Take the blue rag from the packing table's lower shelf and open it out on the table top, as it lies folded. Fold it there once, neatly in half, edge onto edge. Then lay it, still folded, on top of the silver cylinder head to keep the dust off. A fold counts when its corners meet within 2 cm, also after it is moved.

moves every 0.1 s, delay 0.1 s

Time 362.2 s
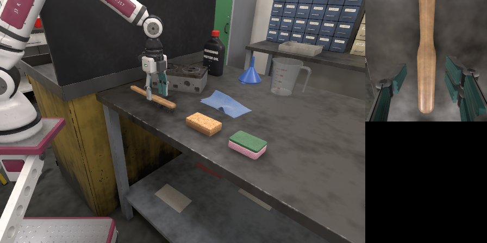C531 R475589460500600500569500572061e400484449

R518475494500487500500
R521486493501484500505
R522493493501483500500
R522495492500483500505
R523495492500483500500
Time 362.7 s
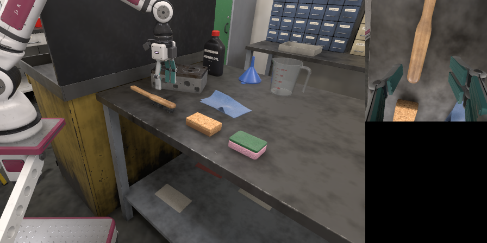C531 R485578458500600500548500588072e404486447

R523496492500483500505
R522496492500483499500
R521496493500483499504
R521496493500483499500
R521498493500483500505
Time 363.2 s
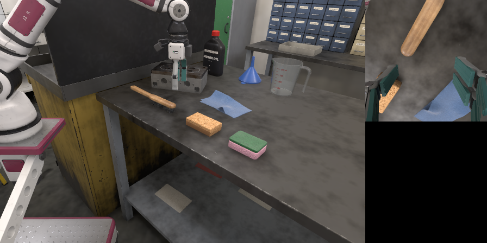C531 R498577454500600500517500599086e414492444

R521498493500484500500
R522499493500483499505
R521499493500483499500
R520500493500483500505
R521500493500483500500
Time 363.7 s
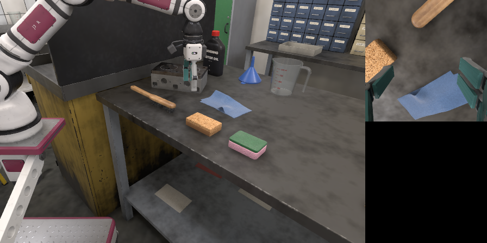C531 R510577451500600500485500599096e424502441

R521501492500484499505
R520500494500484499500
R520500493500483500504
R519501494500484500500
R517501494500487499500
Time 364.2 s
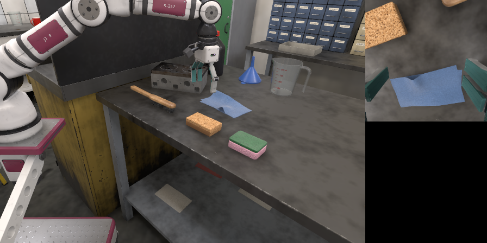C531 R522578448500600500454500589110e435516438

R513499495500490499500
R508499496500493498500
R504499498
R500498499501499499503
R499499500501500500503
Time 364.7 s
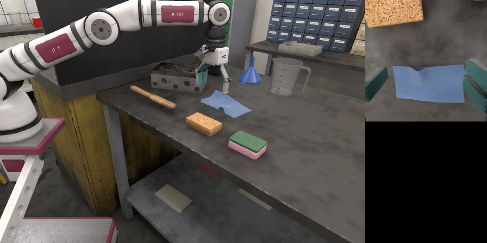C531 R528578446502600500440501580110e440527437

R499497500500500500500
hold
R499498499
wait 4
R499497500
hold
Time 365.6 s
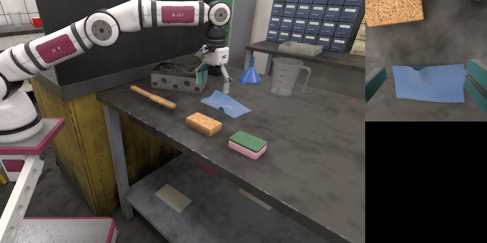C531 R528579446501600500439501579113e440527437

hold
hold
R505504501503500498463
R513510503505500495500
R519515504508500492500
R523519505509500491500
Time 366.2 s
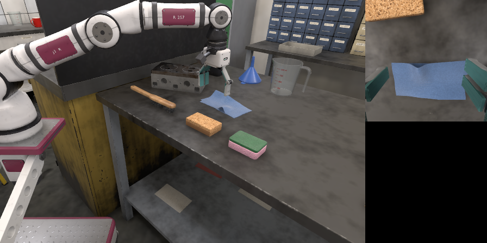C531 R531581447505600504439500579099e441529436

R524522505509500491500
R521523505509500492500
R514521503506500494500
R507519502
R503514502501500499500
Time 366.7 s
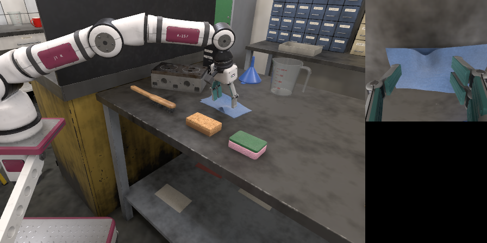C531 R542594450518597519439496579076e443534432

R501509500
hold
R499499499
hold
hold
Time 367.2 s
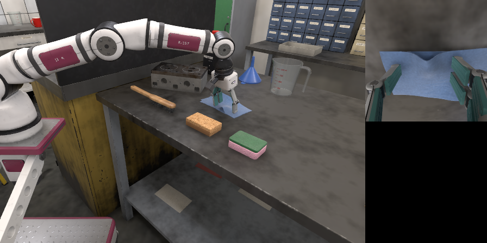C531 R543599450519596519439496579076e444536432

R499499500
R499502500500501500500
R499504500
R500504500
R500504500
hold
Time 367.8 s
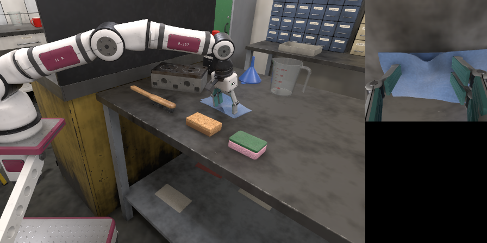C531 R543600451519596519439496580077e444537433

R499503500
hold
R497502499499500501500
R495503498498500502500
R491503497497500503500
